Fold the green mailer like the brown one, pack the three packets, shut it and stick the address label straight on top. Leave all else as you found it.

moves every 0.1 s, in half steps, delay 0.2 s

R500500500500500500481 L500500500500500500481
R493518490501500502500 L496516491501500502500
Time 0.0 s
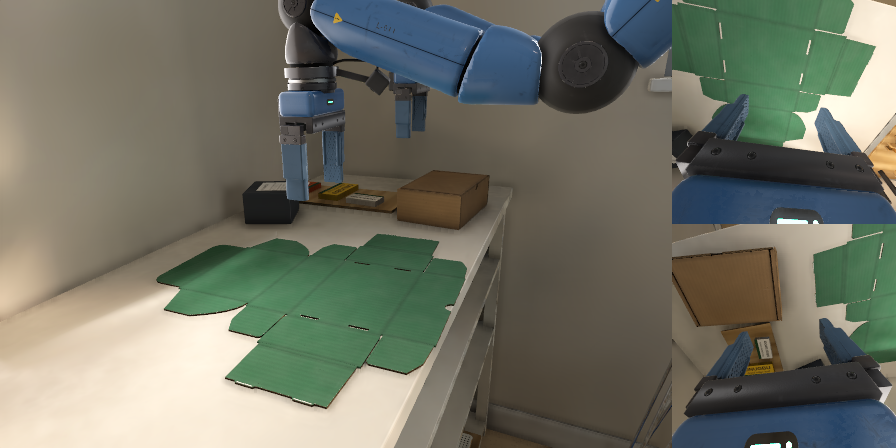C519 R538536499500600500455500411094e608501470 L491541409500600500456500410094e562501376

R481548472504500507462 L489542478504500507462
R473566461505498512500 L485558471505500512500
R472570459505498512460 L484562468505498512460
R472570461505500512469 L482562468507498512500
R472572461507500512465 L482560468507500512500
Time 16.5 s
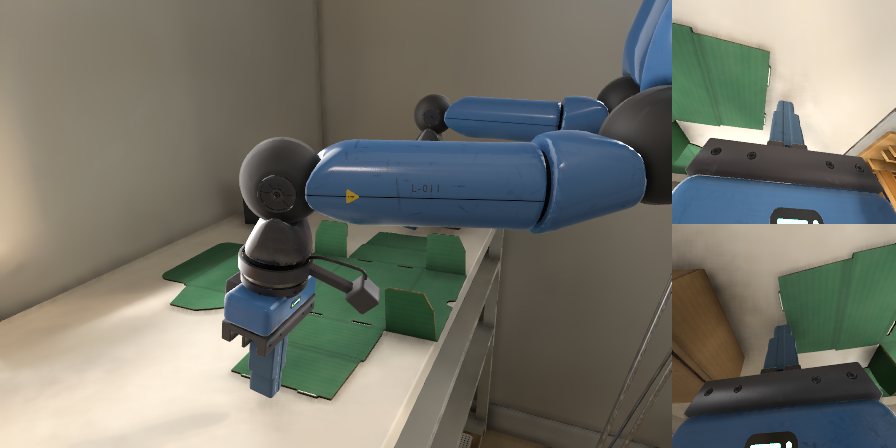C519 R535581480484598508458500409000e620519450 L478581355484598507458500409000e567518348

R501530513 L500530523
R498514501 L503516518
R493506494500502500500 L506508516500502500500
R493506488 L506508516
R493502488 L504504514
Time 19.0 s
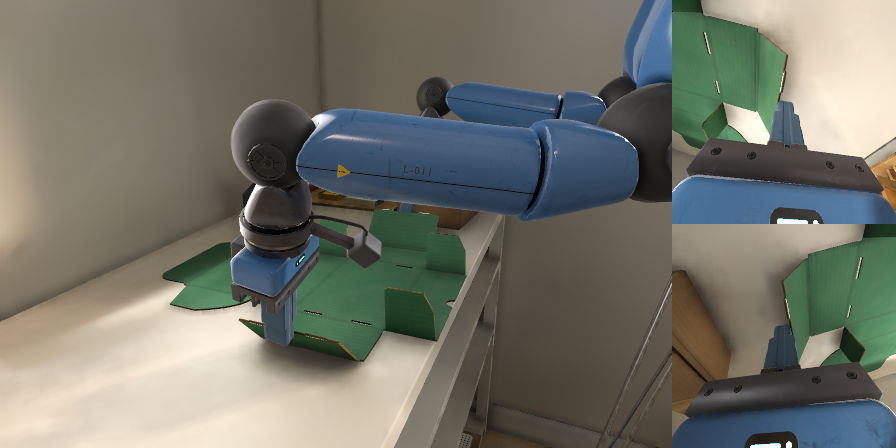C519 R531571472472594482459471414000e621519452 L483571369496594533459529413000e565517348

R477458450483500508500 L523458550517500490500
R475448443 L527448558
R469450433496500501500 L533450566504500499500
R465462424498500501500 L539462575
R459476416 L541478584
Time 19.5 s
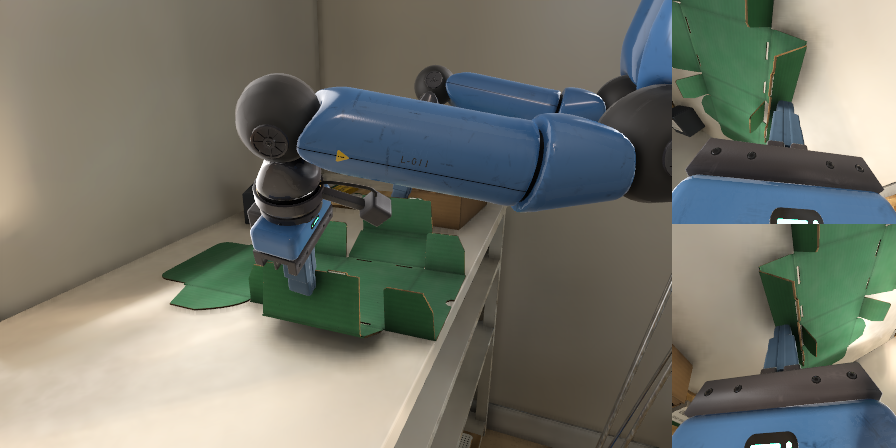C519 R524561458468590472460460417000e619519451 L489561383501590543461540417000e568518349

R478488452502500499500 L522488548498500501500
R512490524510500494500 L488490476490500506500
R535488574517500492500 L464488428483500508500
R541488591522500489500 L456486413479500509500
R543486591522500489500 L457486409479500509500
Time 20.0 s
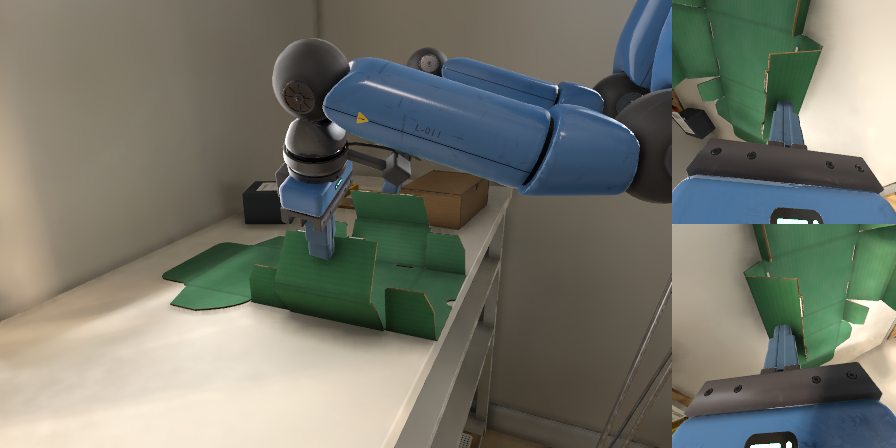C519 R523556455470593478459467415000e616518449 L491556386498593536460533414000e569518351

R543484591519500491500 L457484409481500509500
R534486570514500494500 L468486431485500508500
R517494534507500496500 L485492467
hold
R501500502
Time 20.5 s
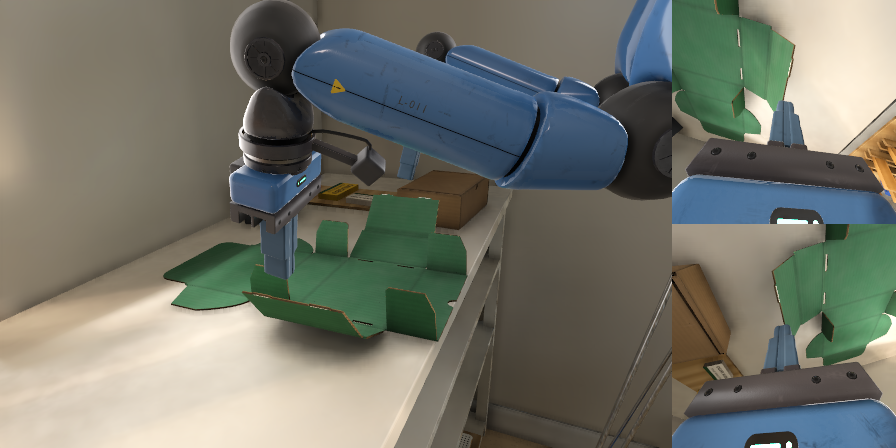C519 R532553474477597492458482411000e617518452 L482553367491597523458518411000e564517349

hold
R505500489508488502510 L507504519498500499516
R514504466522466504500 L521512552494500500500
R522508450530450504520 L533516574493500502531
R525506447532446503500 L535514581493500502500
R523506446532448503512 L535516581493500502540
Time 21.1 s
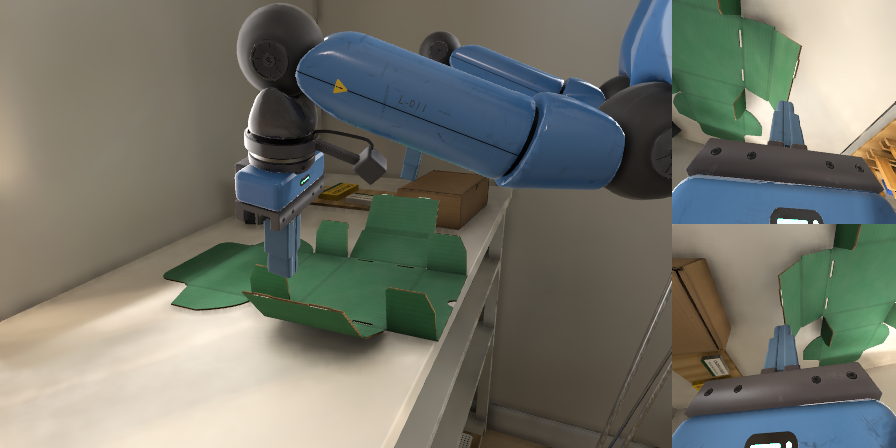C519 R534554467476597500479495402018e623520448 L485555377491598519458514410000e567518351

R522506446532448505500 L534516580493500502538
R520506445532446505510 L532516580493500502539
R520506445532446503500 L533518582493500502500
R520506445532448503510 L534518580493500502526
R520504445530448504500 L534516580493502502500
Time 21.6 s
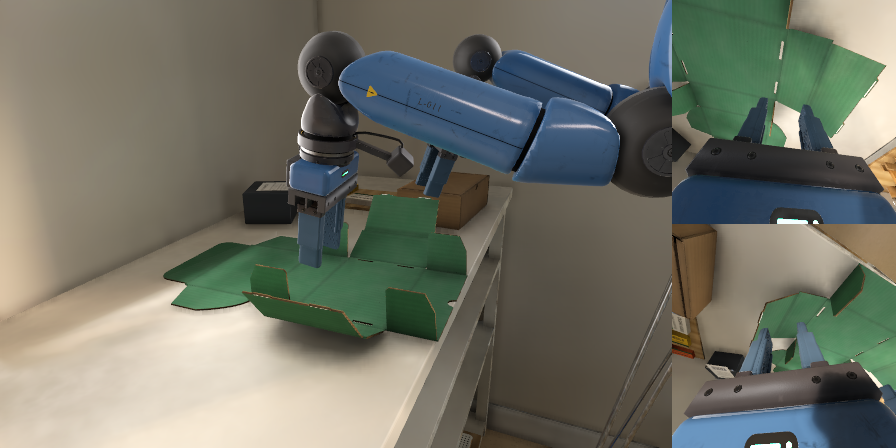C519 R540556452468593517529526408040e636522444 L495560399489599512458506409062e572519357

R520504445530446504510 L531524575494502500513
R520506445532446505500 L527540566494500500500
R520506443532448505510 L520560547
R520506443532448505500 L509578521
R512520456524460503500 L501576504500500500500
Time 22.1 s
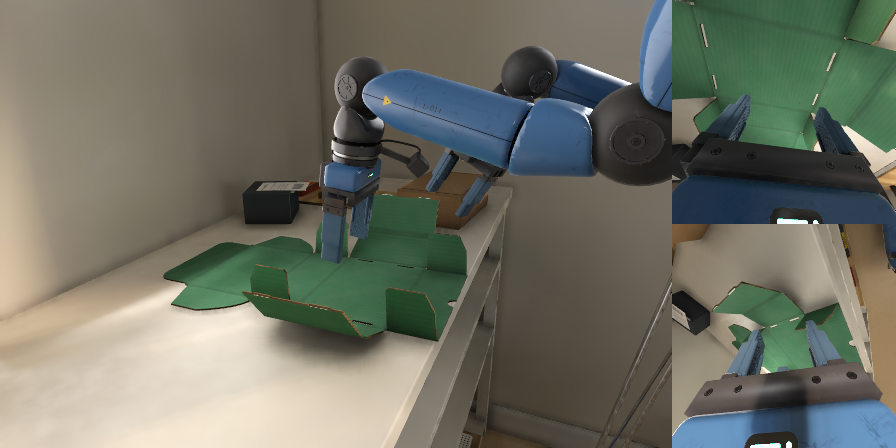C519 R546557439455586524564550441067e648521446 L502568417488599506458500409089e572517364

R499544481510482501500 L500558500
R492562500 L498544499
R490568506 L498542499
R487552509 L501532498
R478524512 L501534498
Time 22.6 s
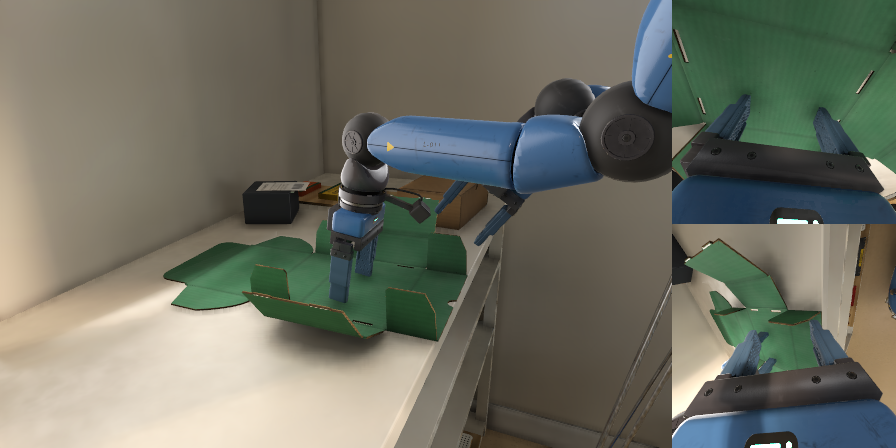C519 R547568432448582525574558465070e650521448 L503584419488599505458500409089e571517365

R472506511
R479498509
R484492506499498498500
R479484507497498495500
R470476510496500493500
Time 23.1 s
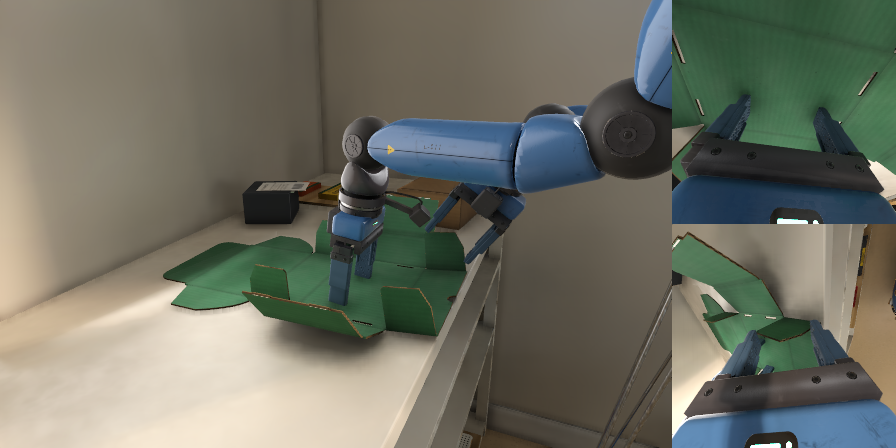C519 R544572433448582524574557465070e648521447 L503584419487599506458500409089e570517365

R460472516495500488500
R449476519494500486500
R440480522492502485500
R433490525492502485500
R432502529492500483500
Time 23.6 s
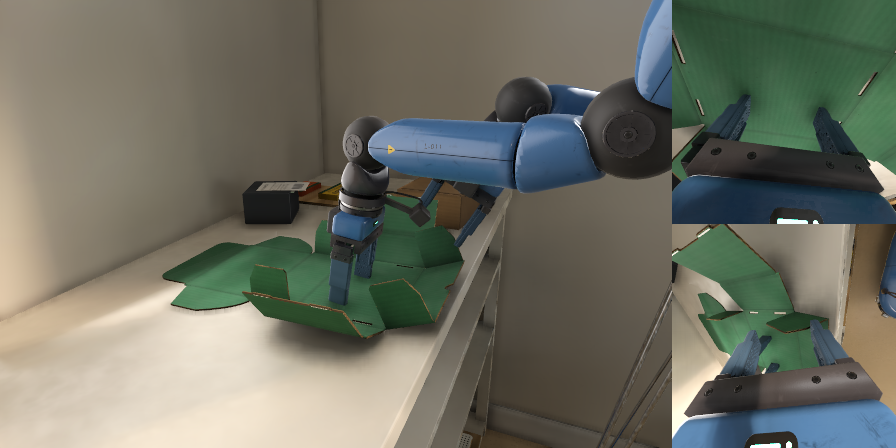C519 R537565435458589519580546462070e635522443 L503584419487599506458500409089e570517366

R434514529493500481500
R439524526492500483500
R448526523493500488500
R457526519496500493500
R469520514
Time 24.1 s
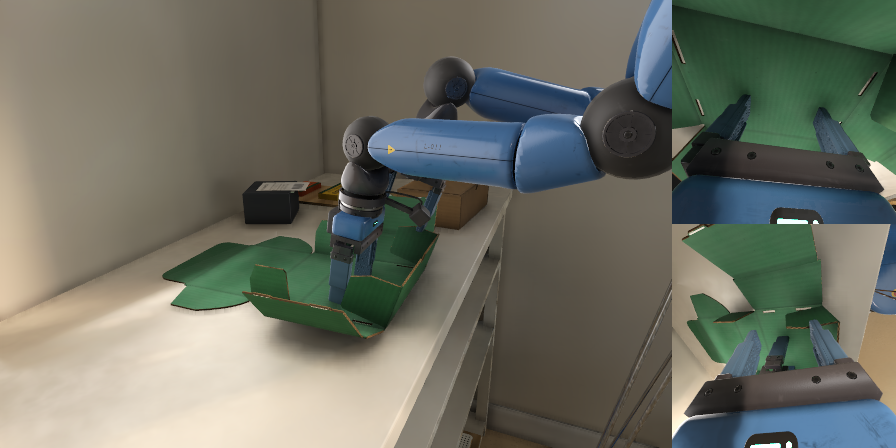C519 R522564441474596512587529459069e613518442 L503584419487599506458500409089e570517366

hold
hold
R490512506499502502500 L501512498
L502488499
R492512506 L502448499
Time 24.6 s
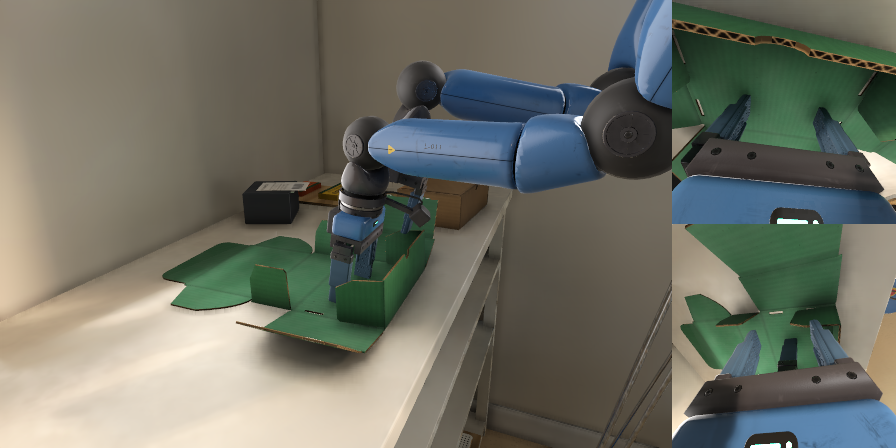C519 R518566443477597511588525459070e610517442 L503584419487599506458500409089e571517365

R501512504 L502410499501502502500
L520408487503502505500
L541426474502500507500
L560460457505500512500
L571490447506500514500
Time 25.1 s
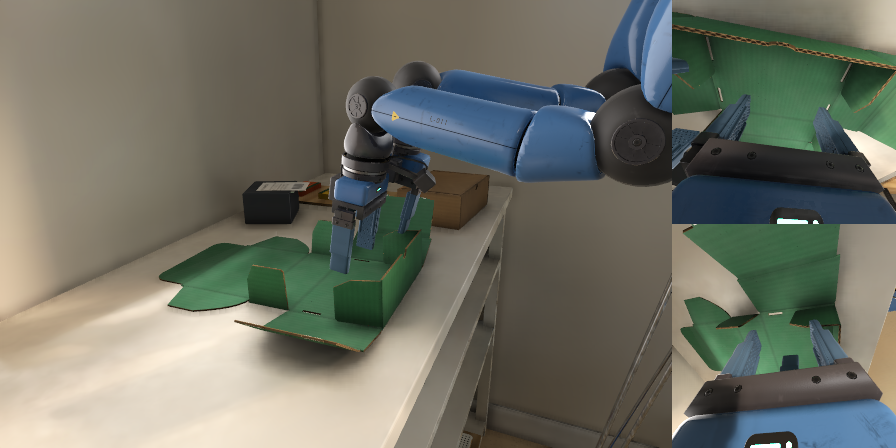C519 R517566443477597510587525458069e609516442 L506567417485599507457500410089e577519361

L558514456505500512500
L537528471504500507500
L516532488
R499506504501502502497 L501528498
R482478512501508502500 L498526501
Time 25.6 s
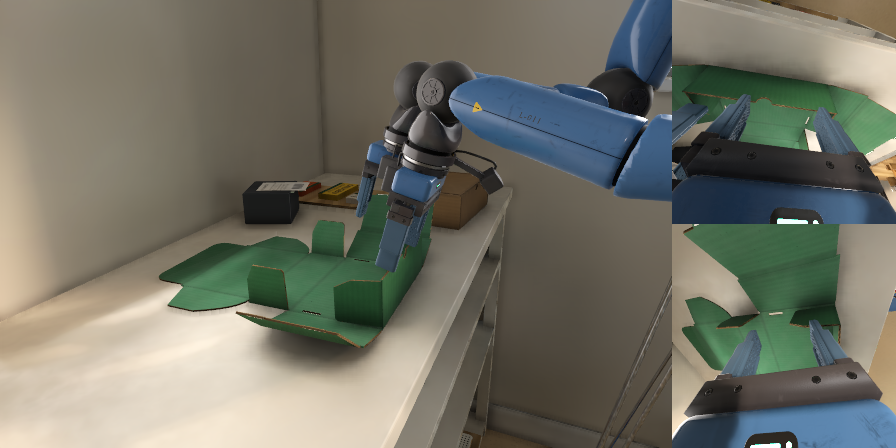C519 R517566443477597510587525458069e610516442 L520567406475596512457500410089e594522346

R457452519498518506490 L495528503
R423466530493530509500
R399504542491540510482
R388522550490546512500
R393528547490544512500
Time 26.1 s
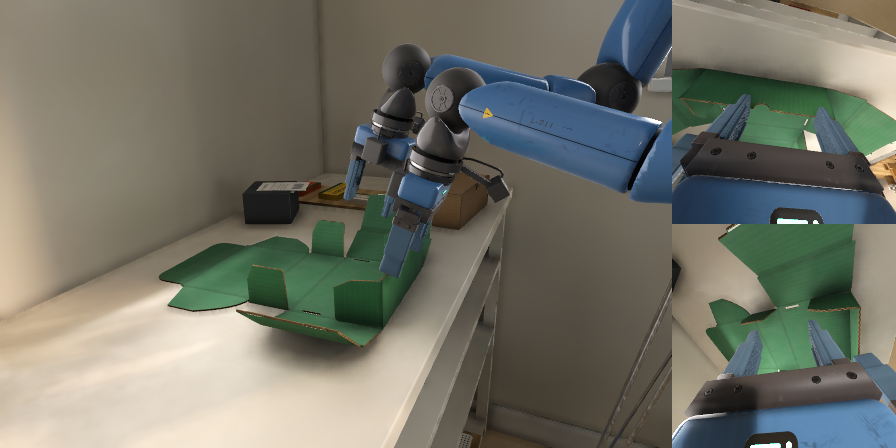C519 R506559448474596512577528443053e597511443 L520567406473596512457499410089e594522346

R429548532493530509500
R467568514496516505500
R491578504
R500572500
R502546499
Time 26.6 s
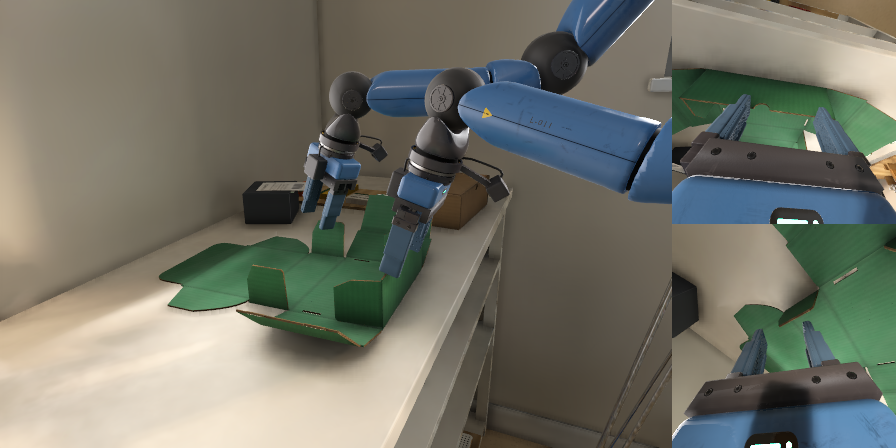C519 R488573456470594515555529422052e583501446 L520567406474596512457499410089e594522346

R498518499498500499500
hold
hold
hold
hold
